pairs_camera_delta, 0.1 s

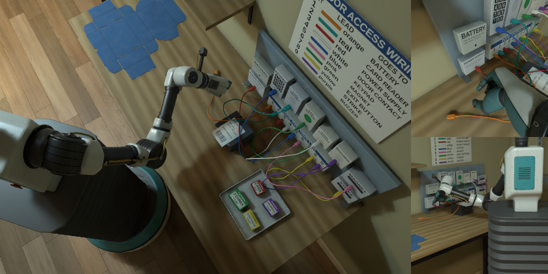R 71 -235 1275, 19 -25 95, 91 41 -8, 11, tips 14 29 125, 16 65 125, 6 44 74, -10 40 66, -22 40 58. Base. Camera 1216, -5 -36 -93

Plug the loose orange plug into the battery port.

position x=-14 y=-22 z=+44 rotation rx=-2.0 ry=-0.8 rz=-11.8 grip=+1 thumb thumb_x=+1 thumb_y=+0 thumb_z=-1 index index_x=-1 index_y=+0 index_z=+0 middle middle_x=+0 middle_y=+0 middle_z=+0 ring ring_x=+0 ring_y=+0 ring_z=+0 little little_x=+1 little_y=+0 little_z=+1
